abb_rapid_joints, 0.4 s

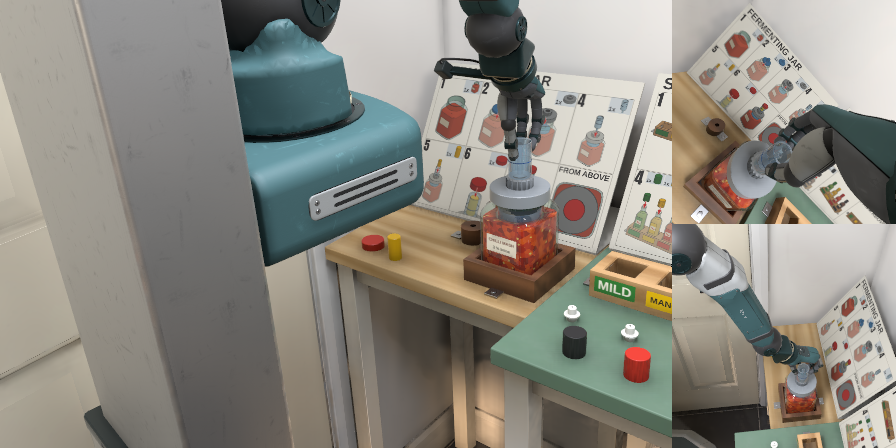R joints -16 47 114 -18 0, 574 163 228, 1 0 -100, 96 27 1, 27, tips 16 23 124, 24 65 125, 6 65 124. Torso joints 828. Base. Camera -281 -546 635, 52 74 -43, 79 -61 -10
MoveAbsJ [-16.0,46.7,114.0,-18.2,0.1], vmax, fine, tool0;
g_MoveTo 27.2;
Set_thumb [15.9,23.1,124.2];
Set_index [24.3,65.3,124.8];
Set_middle [5.8,65.4,124.4];
Set_torso [827.5];
Set_base [0.0,0.0,0.0];

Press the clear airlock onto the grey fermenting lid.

MoveAbsJ [-15.9,45.3,114.9,-17.4,0.0], vmax, fine, tool0;
g_MoveTo 12.4;
Set_thumb [18.4,54.5,113.3];
Set_index [21.9,50.3,120.2];
Set_middle [5.3,50.4,118.2];
